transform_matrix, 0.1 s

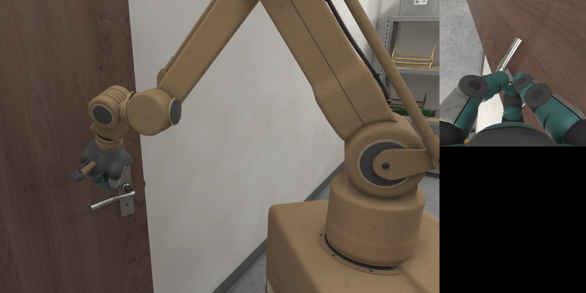R 531 -324 1095, 21 -37 -91, 45 -78 43, 5, tips 0 -16 119, 10 6 120, -10 6 120. Camera 386 495 1453, -16 -93 -33, -99 17 -1
matrix: 0.867 0.451 0.213 0.531 0.499 -0.785 -0.368 -0.324 0.002 0.425 -0.905 1.095; gripper: 0.005; thumb: 0.000 -0.016 0.119; index: 0.010 0.006 0.120; middle: -0.010 0.006 0.120

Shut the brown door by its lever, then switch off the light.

matrix: 0.867 0.451 0.213 0.533 0.499 -0.785 -0.367 -0.326 0.002 0.425 -0.905 1.089; gripper: 0.008; thumb: 0.000 -0.017 0.119; index: 0.014 0.008 0.122; middle: -0.014 0.008 0.122
